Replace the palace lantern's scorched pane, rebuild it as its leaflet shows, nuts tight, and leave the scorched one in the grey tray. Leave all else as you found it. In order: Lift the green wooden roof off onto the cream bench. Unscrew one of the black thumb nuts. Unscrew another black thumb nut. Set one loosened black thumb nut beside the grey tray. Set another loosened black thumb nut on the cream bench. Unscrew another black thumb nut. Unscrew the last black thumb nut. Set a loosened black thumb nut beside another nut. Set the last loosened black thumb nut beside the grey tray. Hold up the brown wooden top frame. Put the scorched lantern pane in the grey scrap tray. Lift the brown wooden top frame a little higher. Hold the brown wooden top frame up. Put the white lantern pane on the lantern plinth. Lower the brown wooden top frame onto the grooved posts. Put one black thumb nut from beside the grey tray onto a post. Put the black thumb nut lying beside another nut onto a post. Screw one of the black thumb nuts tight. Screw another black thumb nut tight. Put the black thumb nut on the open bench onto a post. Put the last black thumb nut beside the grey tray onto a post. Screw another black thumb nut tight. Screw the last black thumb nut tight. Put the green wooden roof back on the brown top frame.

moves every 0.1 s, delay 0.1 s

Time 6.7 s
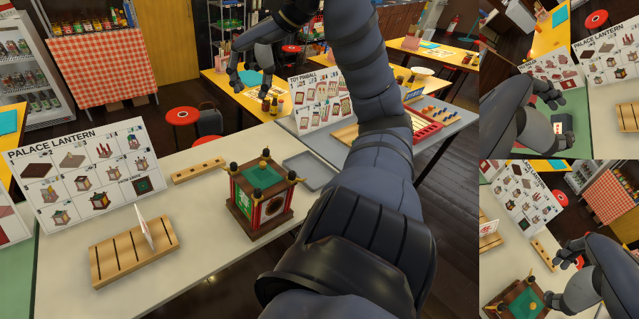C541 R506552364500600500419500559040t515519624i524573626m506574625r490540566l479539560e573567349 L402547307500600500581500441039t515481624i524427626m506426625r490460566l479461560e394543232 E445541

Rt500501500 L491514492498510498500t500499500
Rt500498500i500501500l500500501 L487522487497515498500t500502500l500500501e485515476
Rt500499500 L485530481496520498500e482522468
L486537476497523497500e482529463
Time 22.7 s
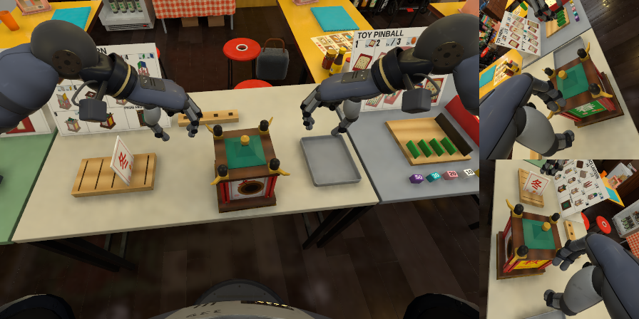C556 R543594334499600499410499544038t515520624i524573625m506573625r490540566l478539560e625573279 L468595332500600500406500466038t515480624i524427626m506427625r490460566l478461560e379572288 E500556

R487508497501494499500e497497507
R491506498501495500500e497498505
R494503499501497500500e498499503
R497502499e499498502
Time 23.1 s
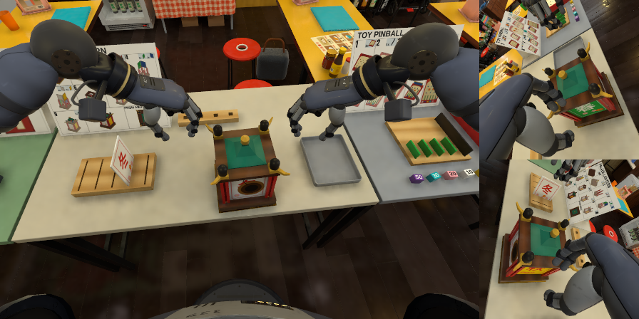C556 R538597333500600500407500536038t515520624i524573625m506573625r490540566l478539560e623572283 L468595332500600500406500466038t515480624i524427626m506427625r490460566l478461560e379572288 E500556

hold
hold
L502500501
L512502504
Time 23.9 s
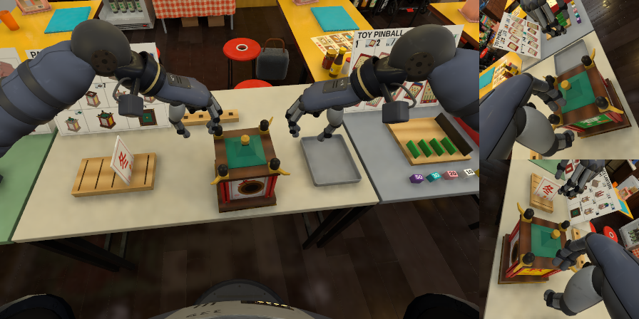C556 R538597333500600500406500535038t515520624i524573625m506573625r490540566l478539560e623571283 L483597337500600499406500466038t515480624i524427626m506427625r490460566l478461560e392575300 E500556

L548509516
L542516514
L534523511
L519525506
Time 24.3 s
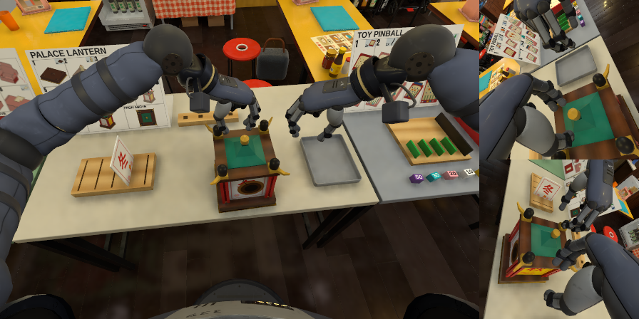C556 R538597333500600500406500535038t515520624i524573625m506573625r490540566l478539560e623571283 L502604343500600499406500466038t515480624i524427626m506427625r490460566l478461560e408579309 E500556

R499500500 L505524501
L499521500
L499518500t500497501i500505500m500504500
L500510500t500489501i500513500m500512500
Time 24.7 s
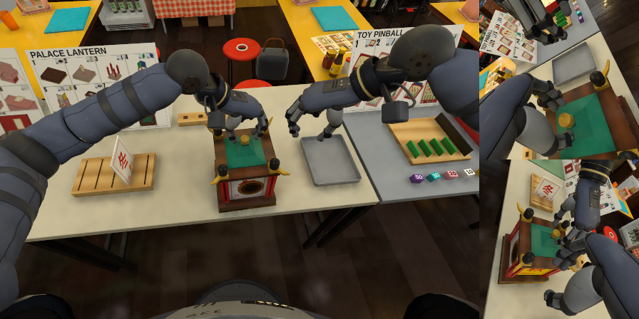C556 R537597333500600500406500535038t515520624i524573625m506573625r490540566l478539560e623571283 L504613343500600500406500466038t515480624i524427626m506427625r490460566l478461560e409583308 E500556

Lt500488500m500512500
Lt500492500i500507500m500505500
Lt500499499i500502499m500501499
Lt500496498i499503499m500501499l500500499
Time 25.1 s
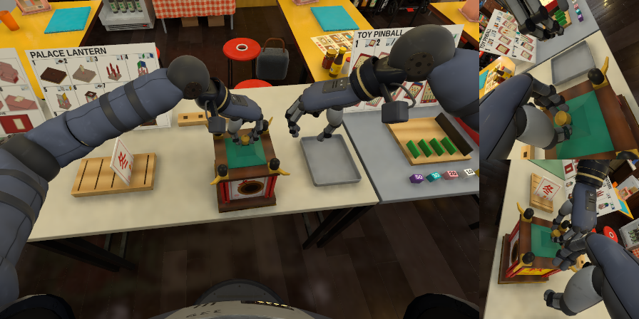C556 R537597333500600500406500535038t515520624i524573625m506573625r490540566l478539560e623571283 L504615343500600500406500466018t515471625i524439626m506437625r490460566l478461560e409584307 E500556

Lt501491497i499505498m500504498r500500497l501500497
Lt501492498i499504499m500503499
Lt501495499m500502499r500500497
L500498500t501494499r500500497l501500497
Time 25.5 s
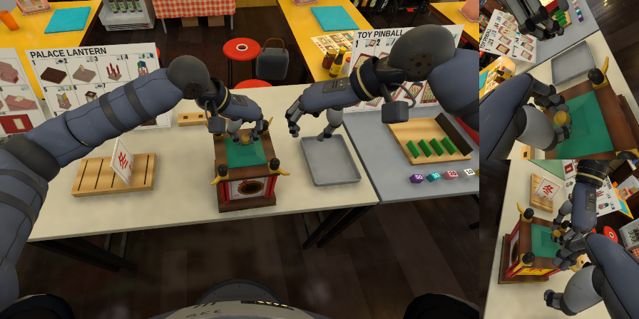C556 R537597333500600500406500535038t515520624i524573625m506573625r490540566l478539560e623571283 L504615343500600500406500466016t515470624i524439625m506438624r490460563l479461557e409584307 E500556

L499492500i499504499
L499485500t501492498i499505498m500503499r500500497e499489504
L500476499r500500497l500500498
L498470500t501492498i499506498m500504499l500500498
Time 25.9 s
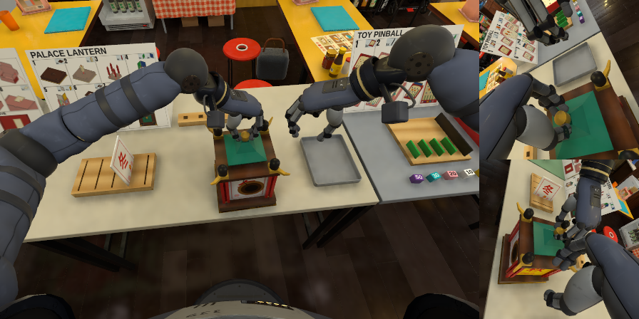C556 R537597333500600500406500535038t515520624i524573625m506573625r490540566l478539560e623571283 L504609343500600500406500466015t515469624i523439625m506439624r490461560l479461554e409581309 E500556

L486469505t501490498m500504499r500499498l500499498
L471473510t501490497
L459484515m500504498r500499499l500499499
L452495518r499499499l500499499
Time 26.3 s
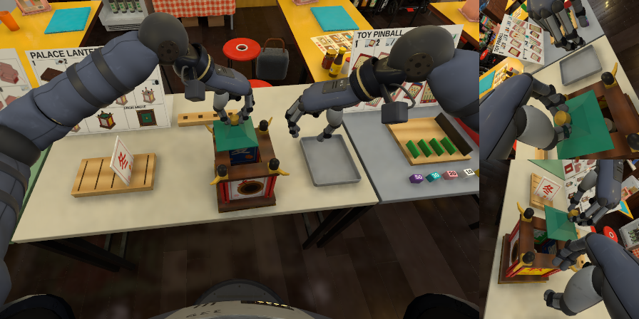C556 R537597333500600500406500535038t515520624i524573625m506573625r490540566l478539560e623572283 L492598348500600500406500466015t515469624i524439625m506439625r491460558l479460552e402575307 E500556

L450500518
L450500518
L451500519i499507498r500499499l500499499
L452501519
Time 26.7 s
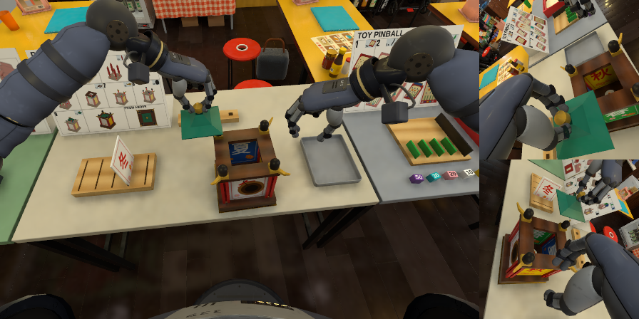C556 R537597333500600500406500535038t515520624i524573625m506573625r490540566l478539560e623572283 L470598356501600500406501466015t515469624i524439625m506439624r490459557l478459552e391574300 E500556

L454510517
L458521515i499506498r500498499
L472535510e492508489
L487546505500501501500e497513491
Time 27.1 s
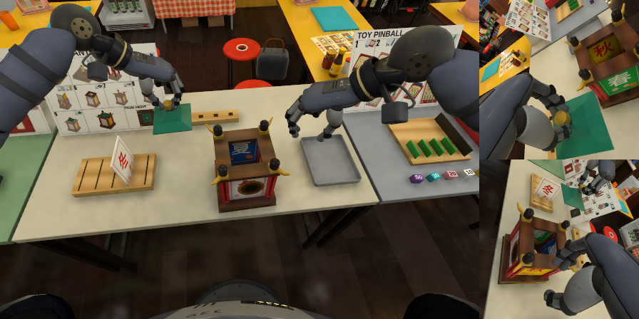C556 R537597333500600500406500535038t515520624i524573625m506573625r490540566l478539560e623571283 L454604362501600500406501466015t515469624i524440625m506439624r490458556l478458551e387575295 E500556

L497552501e501518492
L501553500
L501553500
L500552500
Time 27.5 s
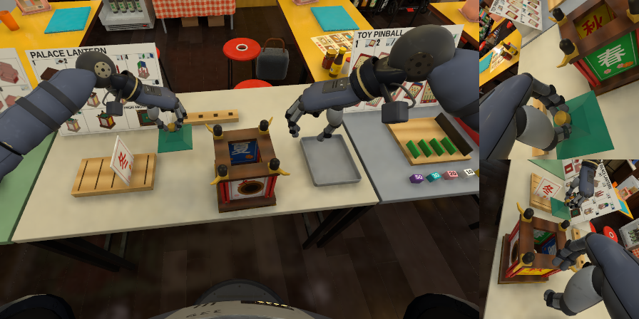C556 R537597333500600500406500535038t515520624i524573625m506573625r490540566l478539560e623571283 L452630363500600499406500467015t515469624i524440625m506439624r490457556l478458551e387585291 E500556

L499553499
L500551499
L500542500
L501532500
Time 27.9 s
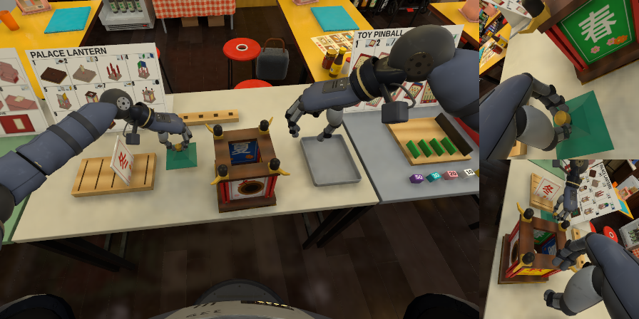C556 R537597333500600500406500535038t515520624i524573625m506573625r490540566l478539560e623571283 L452650363500600499406500467015t515469624i524440625m506439624r490457556l478458551e391592289 E500556

L501523500
L500516500501501500500t500493498i499504499e504503501
L500507500t500497500i500501500m500501500
L500501500500499500500t500501500i500499500m500499500
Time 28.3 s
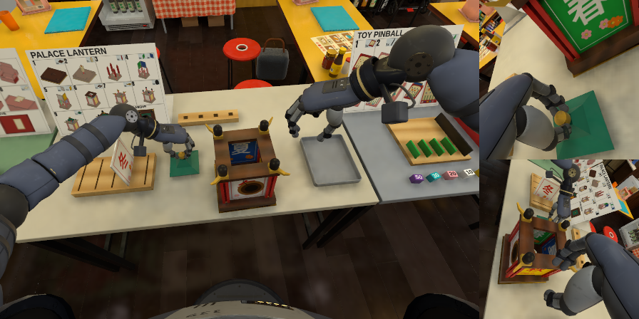C556 R537597333500600500406500535038t515520624i524573625m506573625r490540566l478539560e623572283 L452660363500600500405500468016t515470624i524439625m506439624r490457556l478458551e394596289 E500556

Lt500502500i500498500m500498500
Lt500503500i500496500m500496500
Lt500504500i500496500m500495500
Lt500508500i500490500m500491500r500502504l500502504
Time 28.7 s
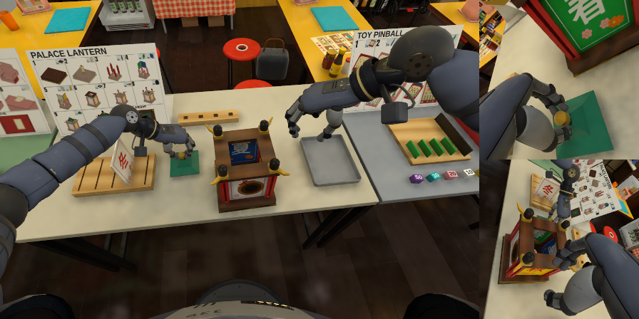C556 R537598333500600500406500535038t515520624i524573625m506573625r490540566l478539560e623572283 L452660363500600500406500467021t515472624i524437625m506436624r490457556l478458551e394596289 E500556

Lt500506500l500501503
Lm500495501r500502507l501502506
L500499500m500498501r500500504l501500503
R499501499500501500500 L500490500t500501500i500499500r500500502l500500503
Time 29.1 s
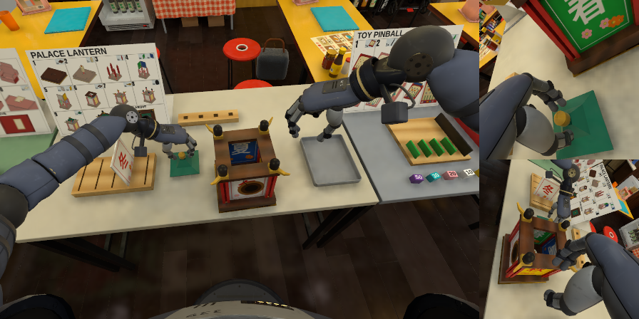C556 R537597333500600500406500535038t515520624i524573625m506573625r490540566l478539560e623572283 L452660363500600500406500467036t515479624i524428625m506428625r490459561l478460556e394596289 E500556

R497502499500504500500 L500477500r500500502l500500502
R495503498500507500500 L500464500500504500500
R494503498500509500500 L500454499500508500500r500500502
R493504498500511500500 L500449500500510500500r500500502l500500501
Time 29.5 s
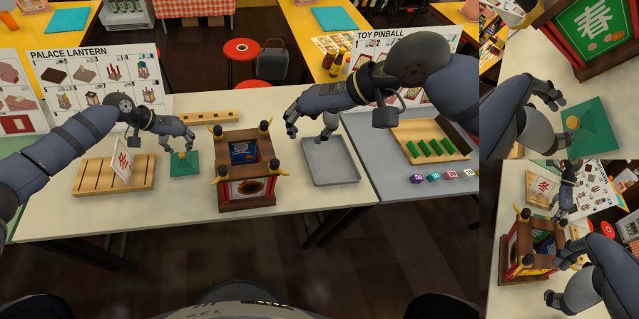C556 R536599333500600500410500544038t515520624i524573625m506573625r490540566l478539560e623572283 L452645363500600500404500472037t515479624i524427625m506427625r490459564l478460558e391591290 E500556

R492506498500512500500 L500449500500511500500
R492506498500513500500 L500450500500511500500
R491506498500513500500 L500449500499511500500l501501501e500478513
R491506498500513500500 L504450496499512500500e502478514
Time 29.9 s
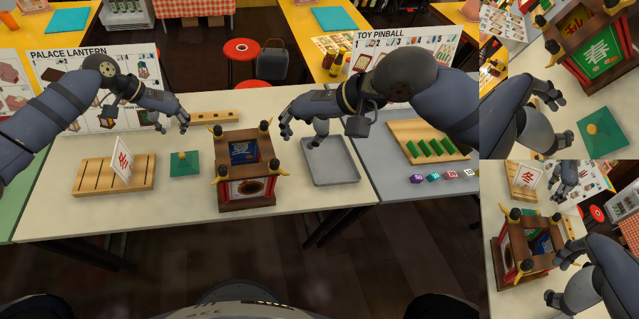C556 R533601332500600500419500559038t515520624i524573625m506573625r490540566l478539560e622573284 L452625363500600501401500487037t515479624i524427625m506427625r490459566l478460559e390584293 E500556

R491506498500513500500 L508454491499513500500e503481512
R492506498500512500500 L519467482500513500500
R492505498500512500500 L530484471500512500500
R492505497500513500500 L536495465499512500500
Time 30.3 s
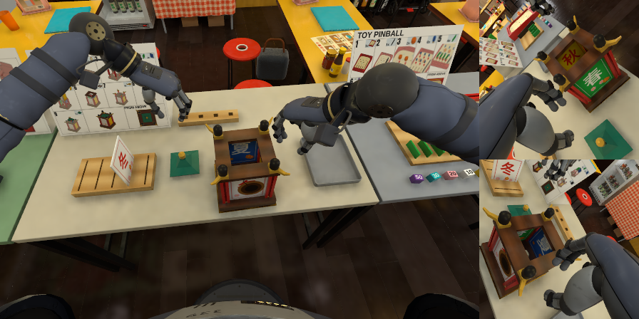C556 R528604331500600500434500575038t515520624i524573625m506573625r490540566l478539560e618576287 L460608355500600501400500509037t515479624i524427625m506427625r490459566l479461560e391577298 E500556

R492506498501513500500 L536500464499511500500
R492506498501513500500 L536501465500511500500
R492505498500512500500 L537502465500511500500
R492505498500511500500 L536502464499511500500
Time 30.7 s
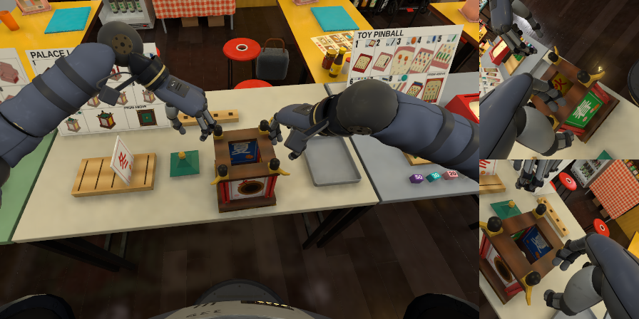C556 R525606330499600500450500587038t515520624i524573625m506573625r490540566l478539560e613580291 L476608339499600501403499526037t515479624i524427625m506427625r490459566l479461560e395580301 E500556

R494505498500509499500 L535501465499511499500
R495504499500507499500 L529500471500509499500
R496502499500505500500 L521501479500506500500
R498501499500503500500 L511501489500503500500
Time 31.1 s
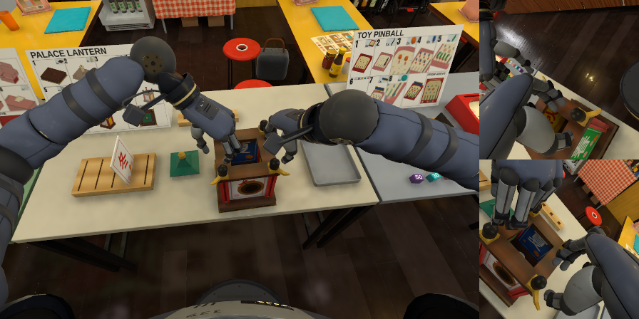C556 R522608330500600500461500592038t515520624i524573625m506573625r490540566l478539560e609583294 L489608326500600501408499539037t515479624i524427625m506427625r490459566l479461560e401583304 E500556

L504500496
hold
hold
R500507500500505500500 L500507500499505500500
R501514500500511500500 L500514500499511500500e505502502
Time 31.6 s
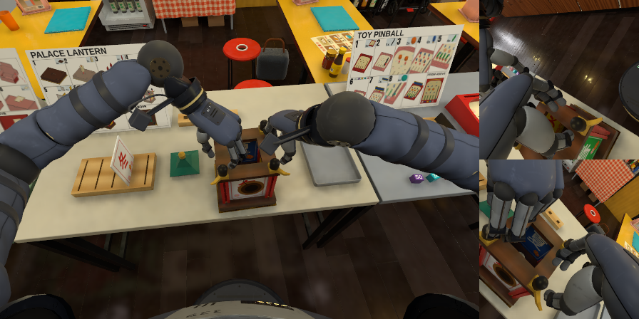C556 R522608330500600500463500593038t515520624i524573625m506573625r490540566l478539560e608584295 L490609325500600501409500540037t515479624i524427625m506427625r490459566l479461560e403583304 E500556

R501517500500517500500 L500517501500518500500
R500518500500522500500 L500517501501523500500
R500517500500525500500 L500516500500524500500
R500515500500525500500e478514508 L500514500500524500500
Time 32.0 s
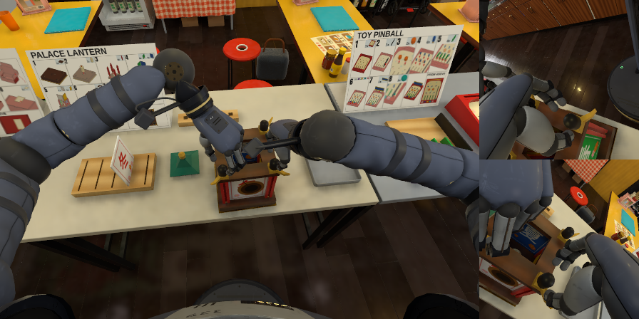C556 R522616330500600500490500600038t515520624i524573625m506573625r490540566l478539560e601591296 L490617325500600500424500565037t515479624i524427625m506427625r490459566l479461560e408585307 E500556

R500512500500521499500 L500512500500522500500
R500509500500516499500t500504500i500497500m500496500 L500509500500517500500t500496500i500504500m500504500
R500505499500509500500t500511500i500489500m500488500 L500504500t500488500i500512500m500512500
Rt500511500i500489500m500488500 Li500512500m500512500
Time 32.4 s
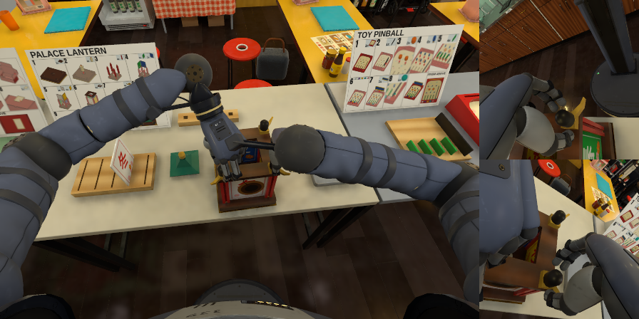C556 R522621330500600500520500598034t515522624i524571625m506571625r490540566l478539560e595595298 L490621325501600500446500584033t515477624i524429625m506429625r490459566l479461560e414585309 E500556

Ri500493500m500496500 L500500499t500491500i500506500m500506500
Rt500503499i500500499m500499499l500500499 Lt501500499
Rt501509497i499497498m500497497r500501498l501500497 Lt501493497i499504498m500503498r500500499l500499499
Rt501515495i499493498m499493497r500500497 Lt502487496i499507498m500506497r500500497l500500497
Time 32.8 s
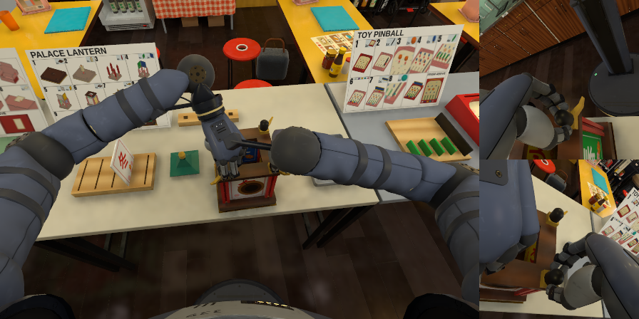C556 R522621329500600500520500598020t515529624i524565625m506564625r490540565l478539560e595595298 L490621325500600500446500584020t514472624i524436626m506437626r490459566l479461560e414585309 E500556

R500499500500496500500i499493498r500500497 L500500500500496500500t502483495i498509497m500507496l501500497
R500499500500477500500t501512497r500500497l501500497 L500500500500477500500r500500497l501500497
R500499500500456500500t501509498i499495499m500496499r500500497 L500500500500457500500t502484495m499507497r500500497l501499497
R499499500500447500500t500511497i499494499r500500497e545471479 L499499499500448500500e462504475
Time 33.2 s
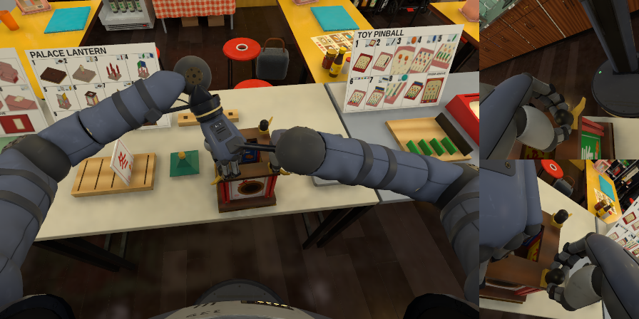C556 R522621329500600499496501600017t516530624i524564625m506561624r490540562l479539556e604590293 L490621325500600500427500568017t513470624i524437625m507439624r490459562l479461556e407587304 E500556

R499499500500446501500t500513496i499493498m500496498r500500497l500500498 L499499499500447500500r500500497l500500498
R500500499500449501500t500515496i499492498m500494498l500500498e529471486 L500499499500450499500t504484495m500506498r500500497l500500498
R500500499500453501500r500501497l500501498 L501499499501454499500e483511479
R500499500500455501500i499491498 L501499499501456500500e494518482
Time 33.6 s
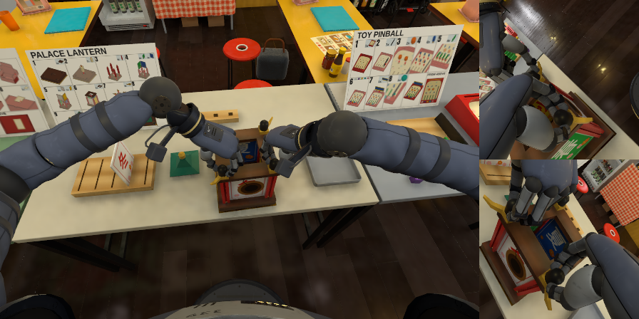C556 R522621329502600500426501568017t516531624i524564625m506562624r491540559l479539553e617578288 L490621325500600500400500497017t513470623i523437625m506439625r490459559l479460553e395590294 E500556

R500499500500456501500t500515495l500501499 L501499500500456500500r499499498l500499498
R500500500499457501500 L501499500500456500500
R500500500499454501500m500493497r499501499l500501499 L501499500501455500500
R500500500500451501500 L501499500501452500500
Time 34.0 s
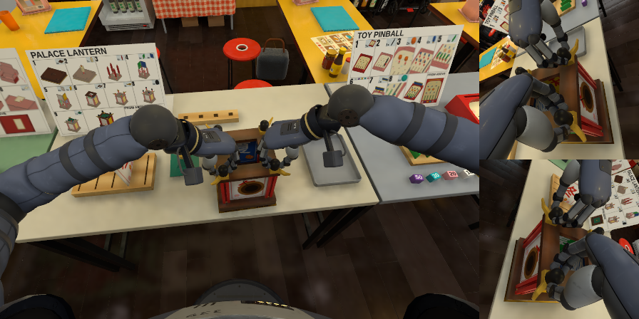C556 R522621330501600500400501507017t516531624i524563625m506562625r491541557l479540552e614575293 L490622325500600499424500435017t513470624i523437625m506438625r490459557l479459551e397598291 E500556

R500500499500449500500 L501500500500449500500t505484496r500498499l500499499e538521511
R500500499500449500500r500502499l500501499 L501500500500448501500
R500500499500459500500t500513496i499493497m500495498 L501499500500458501500
R501500499500471500500t500511497i499494498m500496499 L503499499500471501500e528499515
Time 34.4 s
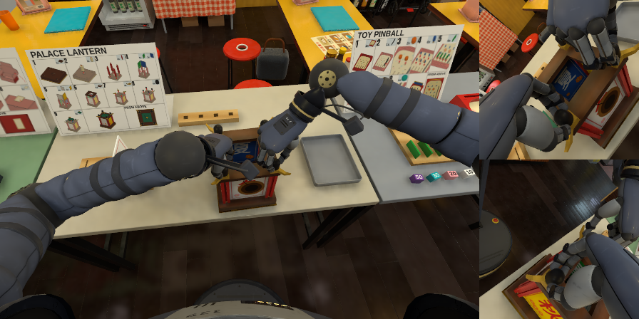C556 R522621330500600500418500443017t515531624i524563625m506562625r490542556l478541551e604576301 L490621325501600500481500402017t514470624i523437625m506439625r490457556l478458551e410604294 E500556

R501500499500477500500t500512497e483493513 L503499498500478501500e509462535
R500500499500479500500t500510497 L502500499500480501500e503436547
R500500500500480500500i499495499 L501500500499479501500t504487496i499508498m500506498e508433543
R501500500500486499500t500504499i500498499m500499499 L500499500499485501500t502494499i500503499m500502499e509455526
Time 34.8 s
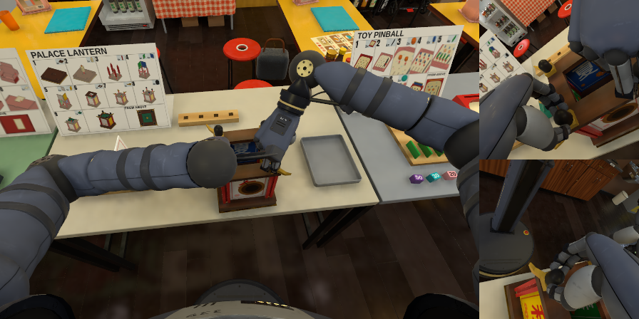C556 R522621329499600500450500414018t515530624i524563625m506561625r490543556l478542551e594575309 L490622325501600501523500403017t513469624i523437625m506438625r490457556l478458550e418585311 E500556

Rt500499500i500501500m500501500 Lt500501500i500499500m500499500
R500500499501517500500t500498500i500502500m500502500 L500500500499516502500t500502500i500498500m500498500e486473505
R501500499501541500500t500497500i500503500m500503500e532500481 L500500500499540501500t500503500i499497500m500497500e463463497
R501500499500552500500t500496500i500504500m500504500 L500500499500552500500t500504500i500496500m500496500
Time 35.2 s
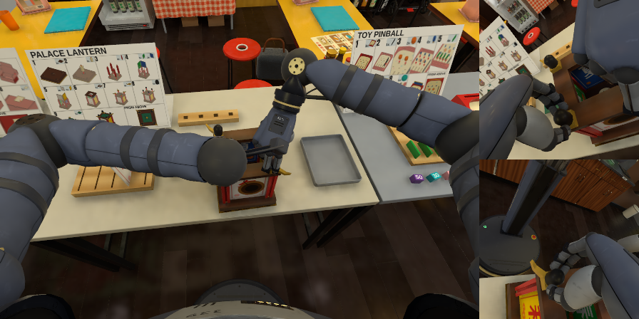C556 R522621329500600500441500419022t514528624i524565625m506563625r490543556l478542551e600574305 L490621325500600500513500401021t513472624i524435626m506437625r490457556l478458550e411572312 E500556

R500500499500554500500t501493500i500507500m500509500r500498504l500499503 L499499499500554500500t501508500i500492500m500491500r500501504l500501503
R499499500500553501500i500506500 L498499499500552500500t501506500
R499499500501550501500r500498507l501498506e529492475 L499500500500550500500i500496500r500502507l501502506
R500499500501546501500i500502500l500499503 L499500501500546500500t501501500r500500504l500501503
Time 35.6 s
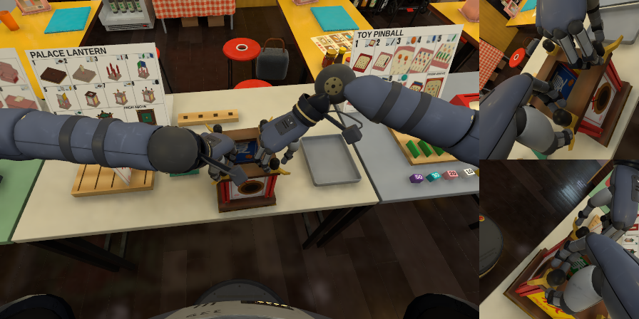C556 R522621330501600500401501487036t515521624i524571625m506572625r490541559l478541553e614573294 L490621325499600499438499421036t514479624i524428625m506428625r490458559l478459553e393563304 E500556

R500499500500540502500r500500504l501498503e514503483 L499499501500540499500r500499503
R499500500500536501500r500500502l501499503e506518486 L500500501500536499500r500500502l500500502
R499500500501535500500r500500502e499527488 L500500502500535499500
R499499500501535500500r500500502e493533490 L499500502500535500500
